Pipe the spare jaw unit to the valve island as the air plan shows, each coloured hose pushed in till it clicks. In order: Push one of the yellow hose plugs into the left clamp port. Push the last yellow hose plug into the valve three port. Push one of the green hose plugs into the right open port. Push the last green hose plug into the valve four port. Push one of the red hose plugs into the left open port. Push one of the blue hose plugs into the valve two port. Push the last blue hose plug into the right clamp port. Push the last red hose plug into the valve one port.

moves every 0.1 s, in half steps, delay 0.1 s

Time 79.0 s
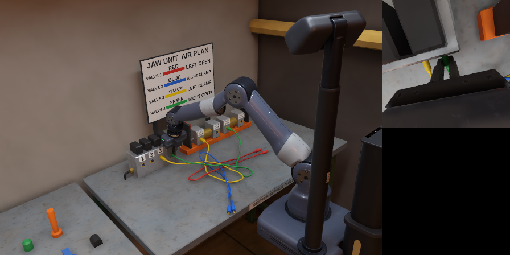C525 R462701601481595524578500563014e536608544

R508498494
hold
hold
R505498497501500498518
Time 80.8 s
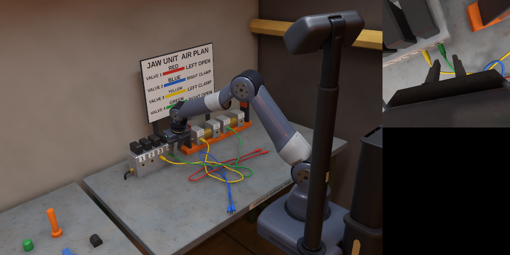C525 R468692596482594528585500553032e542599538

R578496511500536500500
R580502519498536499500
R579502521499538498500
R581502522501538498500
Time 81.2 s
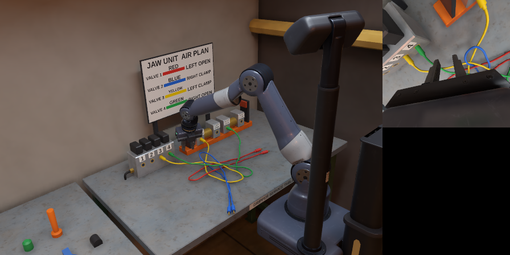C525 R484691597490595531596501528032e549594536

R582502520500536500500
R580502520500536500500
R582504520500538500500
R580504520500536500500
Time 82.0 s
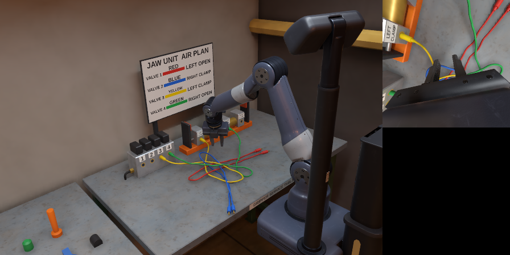C525 R518693606509595531596500473032e561589538

R580504518501538498500
R580504518501536498500
R580502520500536500500
R580502520500538500500
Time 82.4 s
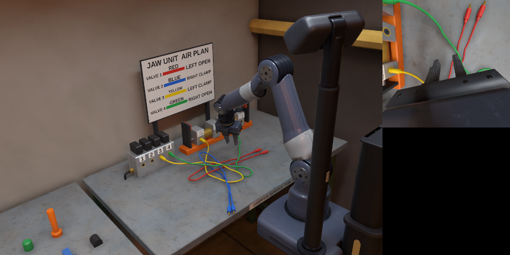C525 R536694610517595528585500447032e566588540

R578504517500538500500
R574510516500536500500
R572516515501536498500
R569522514501534498500
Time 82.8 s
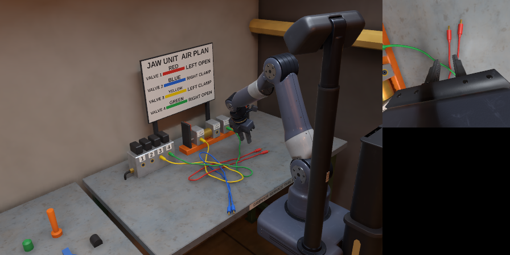C525 R553696614523595521567500425032e571588543

R561524512500530500500
R545520508500522500500
R528512505500514500500
R512506503
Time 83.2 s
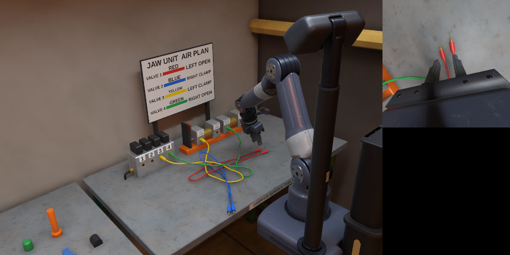C525 R566701617528595515548500412032e574590548

R504502501501502498500
hold
R501498498
hold
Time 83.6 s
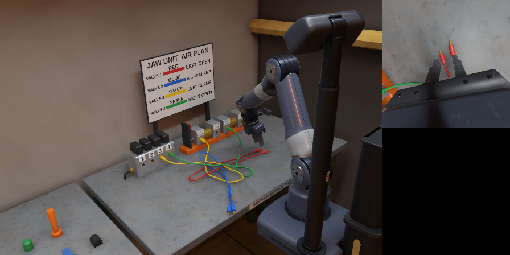C525 R567702618529595515545500411032e574591550

hold
hold
R499500498
hold
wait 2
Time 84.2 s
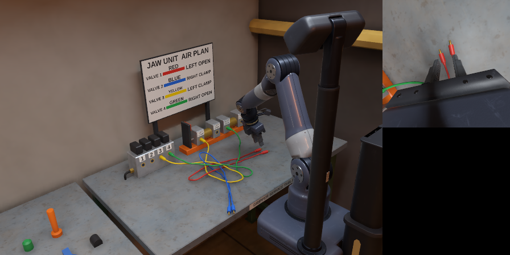C525 R567702618529594515545500411032e574591549

R498514508499498502496
R496530515499496502500
R496540515500494500500
R494542513
R496538507
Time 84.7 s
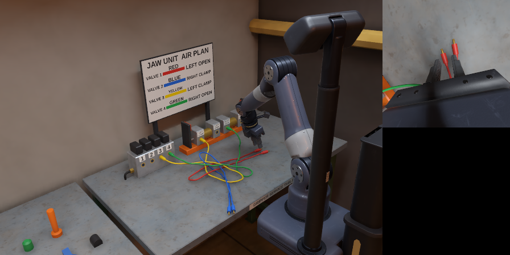C525 R566707620528595515548500412028e572594554

R499528502
R502516499
R501510498
hold
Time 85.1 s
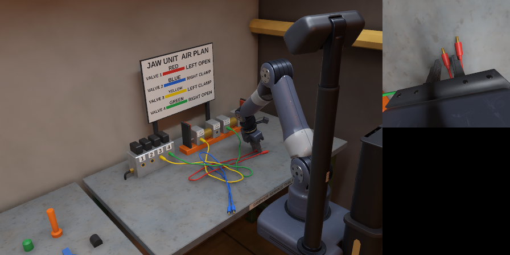C525 R566714621529595515548500412028e571597558

hold
hold
R501502498500498500472
hold
hold
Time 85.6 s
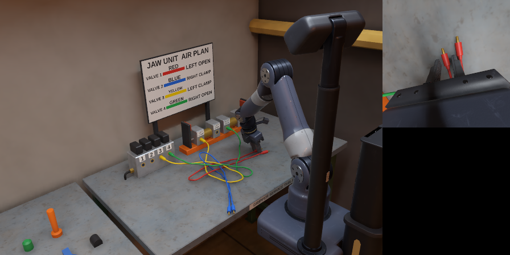C525 R565714621528595516549500413026e570597558

hold
hold
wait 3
R500498500500496500500
R498492501500488500500
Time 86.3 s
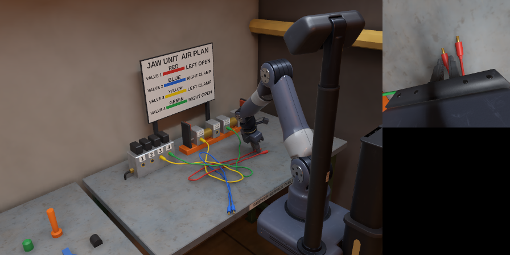C525 R565714621528595516549500413014e570597558

R493480502500478500500
R488472505500470500500
R486468507499466502500
R484468506499464502500
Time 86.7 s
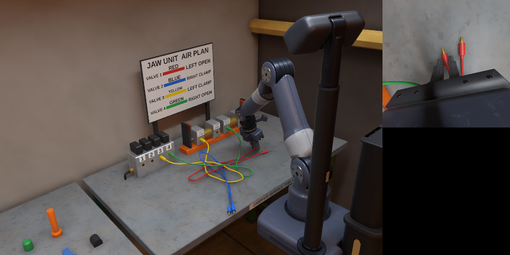C525 R564711622526594520562500421014e571595555

R484468506500462500500
R479470507500462500500
R475476510500462500500
R470484511500462500500
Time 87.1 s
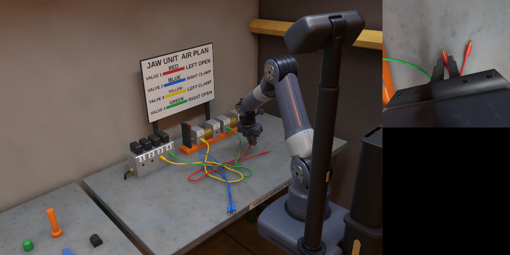C525 R560704624519595526581500442014e573591550

R468486512500462500500
R468488512499462502500
R468488512499462502500
R466488511502464501500
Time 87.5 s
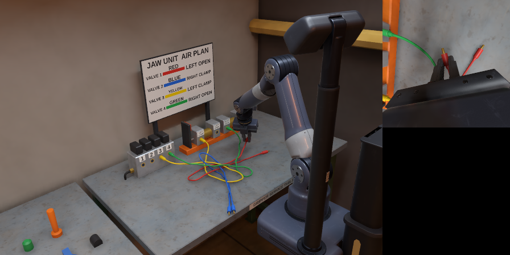C525 R553701626510595530595500468014e573591549

R464488511502464501500
R466488511500462500500
R468488512499462502500
R468488510499462502500
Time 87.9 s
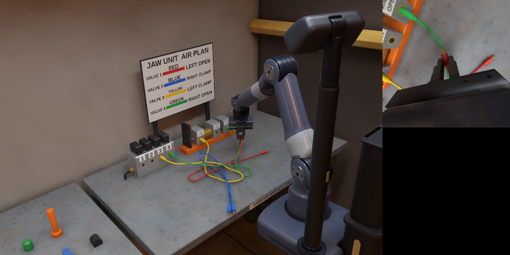C525 R545698629501595533600500496014e572591549

R466490510500462500500
R464488511500462500500
R466488510500462500500
R468490510500464500500
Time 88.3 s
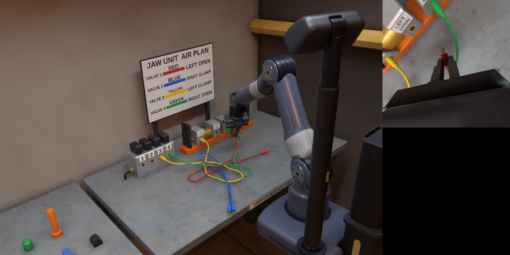C525 R537696632492595531597500524014e571592550

R468494512500464500500
R468500512499464502500
R471514517499468502500
R476524520500474500500
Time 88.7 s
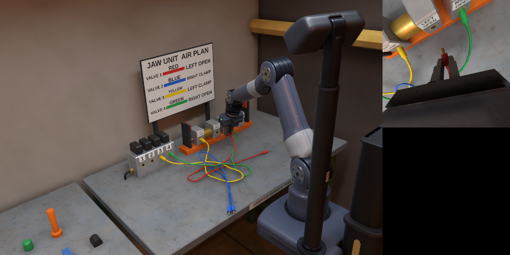C525 R530695634484595528587500550014e569594553

R483526518500482500500
R489518511502490501500
R497508505
hold
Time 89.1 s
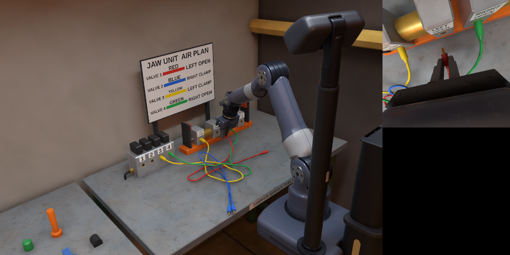C525 R525700638480595525578500562014e567599559

hold
hold
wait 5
R500498508
R499500518
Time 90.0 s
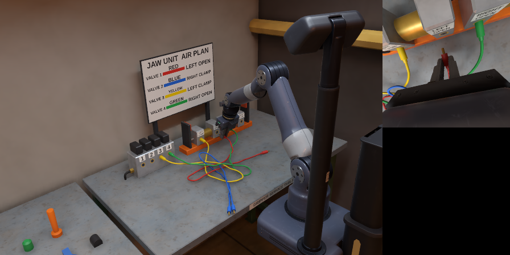C525 R525701639480594526578500562014e567599559

R500500525
R498498522500498500500
R496498515
R493498511
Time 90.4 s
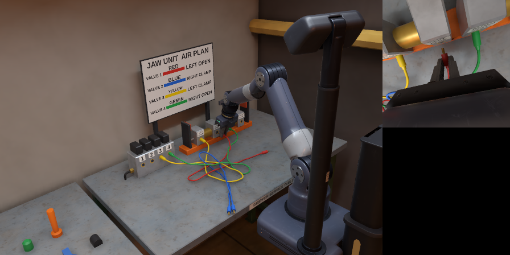C525 R525701643480595525578500563014e566601562

R494498509
R494498509
R494498509
R494498509
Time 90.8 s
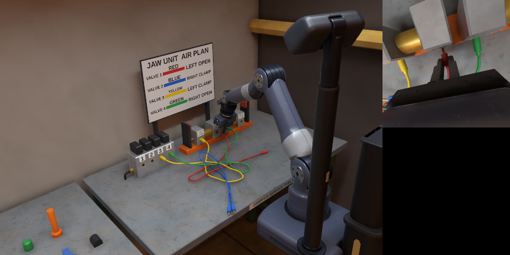C525 R523701646480595525578500563014e565603563

hold
hold
hold
R494498509
R488498515
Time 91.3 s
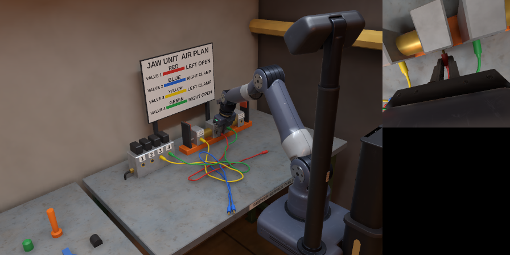C525 R523701646480595525578500563014e565604564

R488498515
R487498517
R488500515
hold
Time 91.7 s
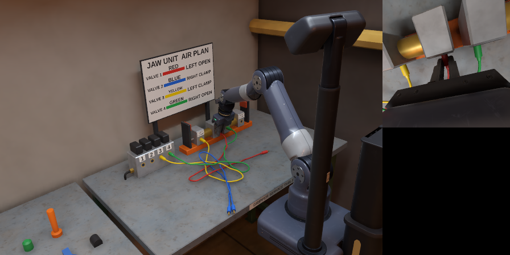C525 R521701648481595524578500563014e564606566

R497498503
R506498493
R506498491
hold
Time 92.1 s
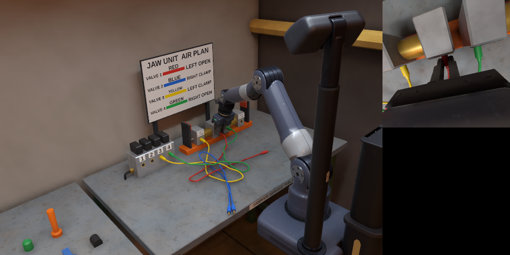C525 R521701648480595525578500563014e564605565

hold
R504498495498500499518
R503498497
hold
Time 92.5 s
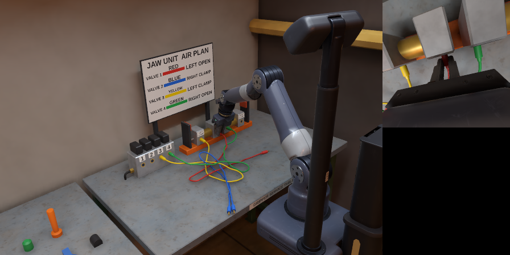C525 R521701648480594526578500563017e564605565

R500498500
hold
hold
hold
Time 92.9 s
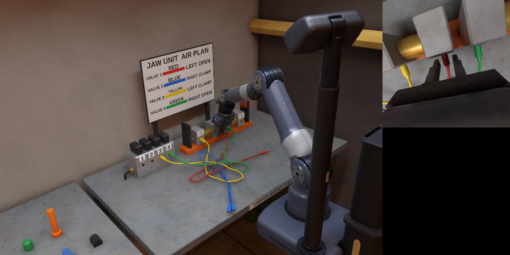C525 R521701648480595525578500563032e564605565

hold
R503488495
R509476490500498500500
R516464479500490500500
R523458469500482500500
R523464454500474500500
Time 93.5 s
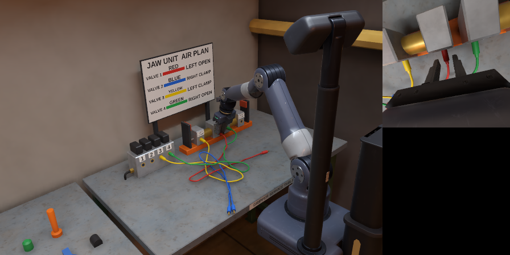C525 R523696646479595524576500565032e566602562

R520478441500468500500
R511490430499464502500
R503496426499464502500
R498500423500462500500
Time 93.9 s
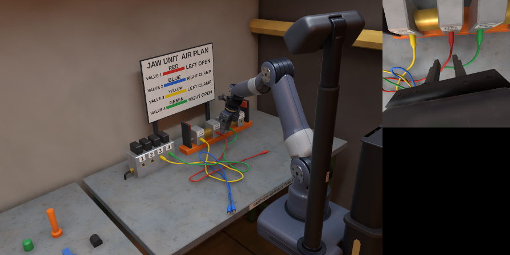C525 R527691634473594519559500581032e571594554

R496502422498462499500
R496502422498462499500
R496502422500464500500
R496500422500464500500
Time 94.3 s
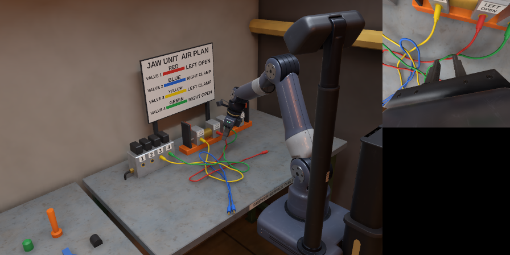C525 R526692617469595511534500594032e573589546

R497502420498462499500
R496502422498462501500
R498502423498462501500
R498502423500464500500
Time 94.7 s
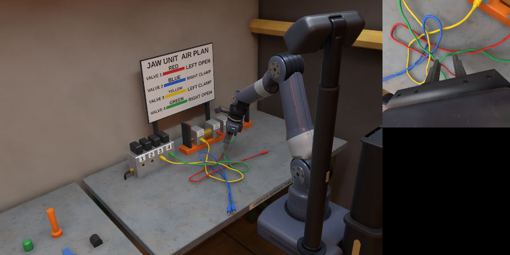C525 R525692600467594502506500600032e575586539

R498502423500464500500
R498502423498462499500
R498502423498462499500
R500502425499464502500
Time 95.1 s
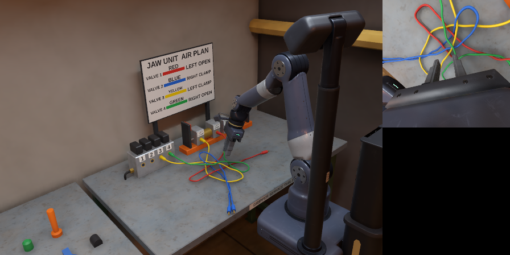C525 R524693583468595492478500597032e576583532

R500500423499464502500
R500502423498462499500
R500502423498462499500
R500502425500464500500
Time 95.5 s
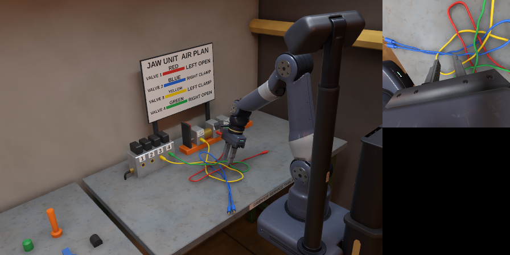C525 R523693566471594484451501587032e577581525

R500502425499464502500
R500502423498464501500
R500502425498464499500
R501502426500462500500
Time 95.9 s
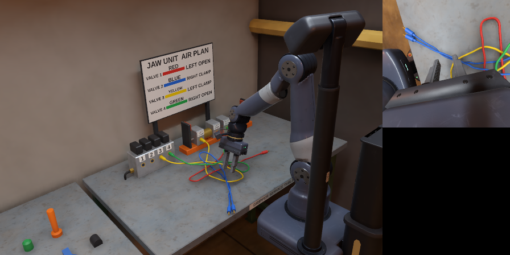C525 R523694549477594476429500571032e578580520

R502502424500462500500
R500502425498464501500
R499504427498464501500
R500508430500462500500
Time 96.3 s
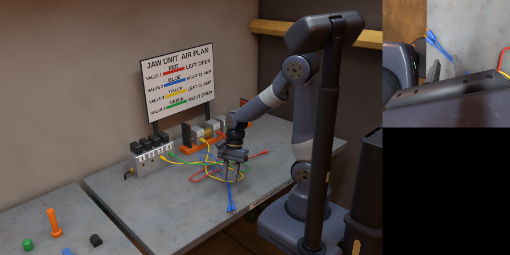C525 R523695533484594471412501548032e579579515

R502514432500464500500
R501522436498466501500
R501524442498468501500
R501520459498476499500
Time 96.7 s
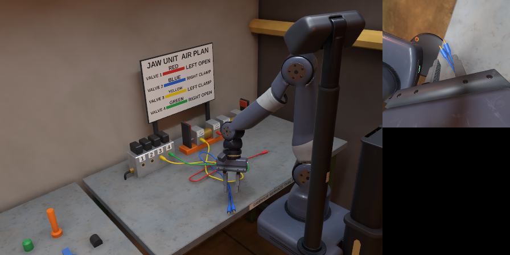C525 R522698517493594467402500522032e577579513

R502512476500486500500
R501504488
R501500496499498502500
hold
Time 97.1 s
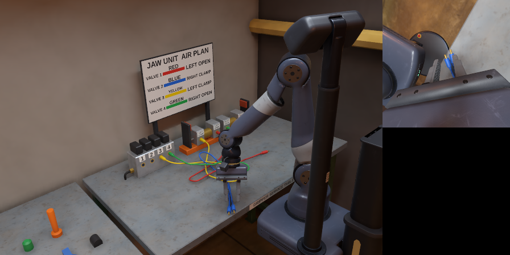C525 R522701511497594467400500510032e574580512

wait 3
R501500502
hold
R501500502
hold
hold
R492512492500502500496
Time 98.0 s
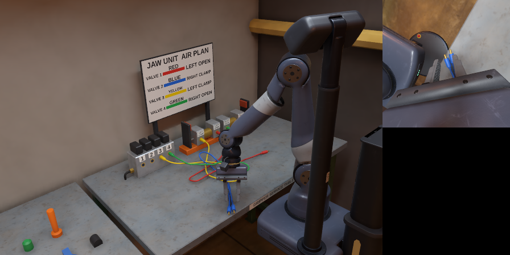C525 R522702511497594466400500509032e573580513

R482524483
R475534477500504500500
R476538475500506500506
R484536483
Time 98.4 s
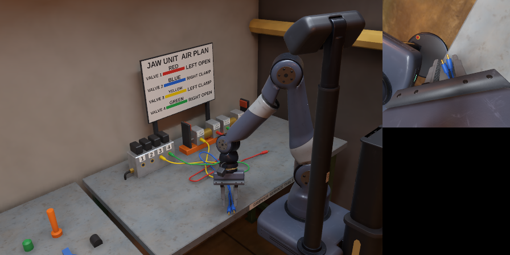C525 R518708507496594467401500512031e564582513

R493528494
R494516500
R489506503
R480502505
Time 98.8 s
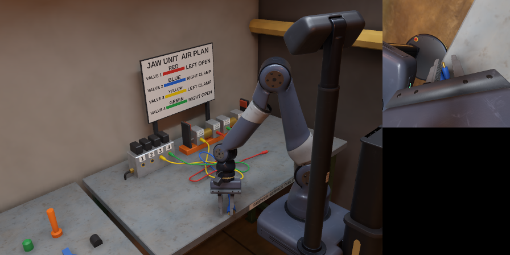C525 R516713505496594467401500513028e559584514

R473500507
R471498509
R473496507
R488484505
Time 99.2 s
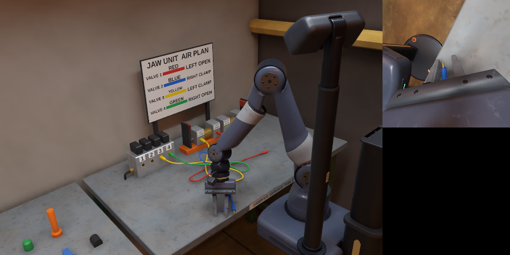C525 R510713507496594467401500513028e556586515

R502474507500502500500
R516472517500508500500
R524480527500514500500
R525486532500516500500
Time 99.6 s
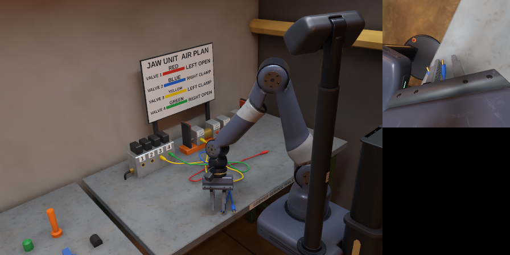C525 R509709509495594467401500515028e559584515

R520490526500514500500
R513496514
hold
hold
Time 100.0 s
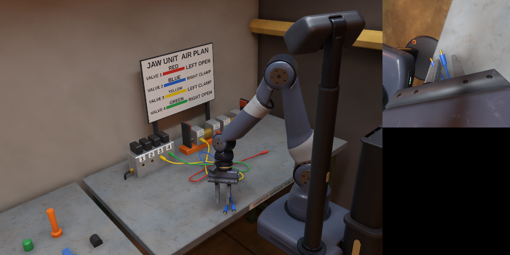C525 R514707514492594467403500525028e564582516

hold
R508504500500500500491
R517510498
R515512498
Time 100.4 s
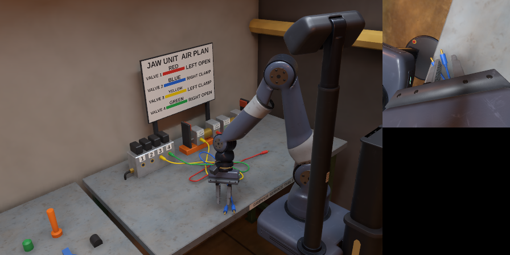C525 R515707514492594467403500525023e564582516

R509512498
R504514499
R502516501
R498512501500502500500
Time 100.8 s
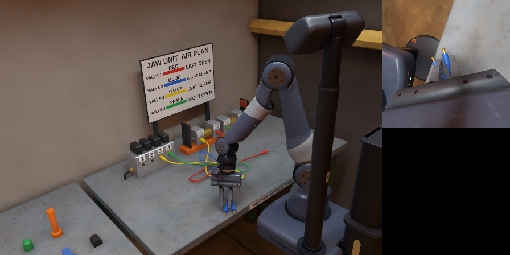C525 R516711514492594467403500524019e563583517

R496504501
R496502501
R499504502
hold
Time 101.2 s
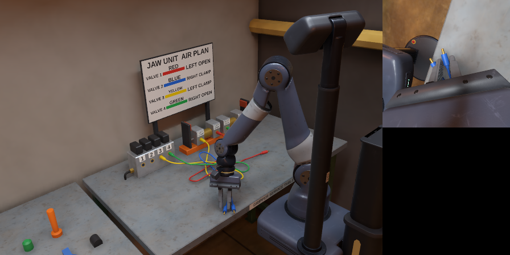C525 R515712514492594467403500525019e561584518

R502502501
hold
hold
hold
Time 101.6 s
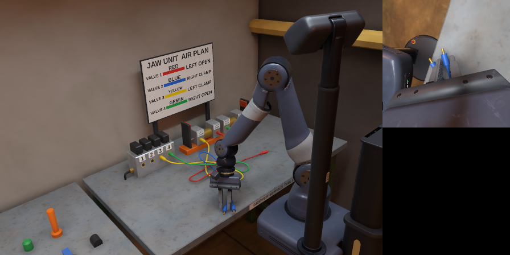C525 R515713514492594467403500525019e560584518

R502502501
R502504501
R502506501
R502508501
R500508500
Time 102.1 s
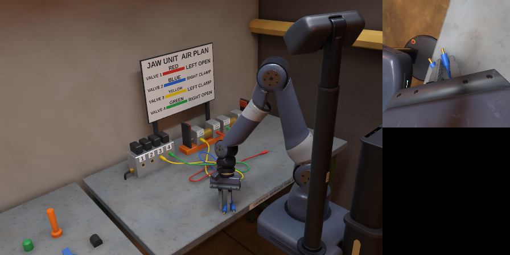C525 R515714514492594467403500525019e559585518

R502500501
hold
hold
hold
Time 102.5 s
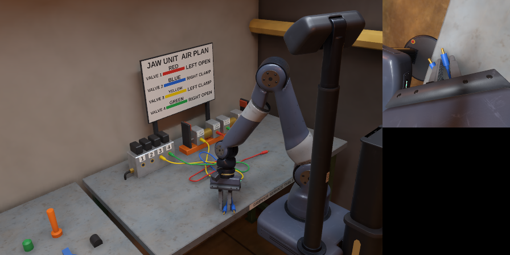C525 R515714514492594467403500525019e559585518

hold
hold
R500500500500500500481
hold
R500502500
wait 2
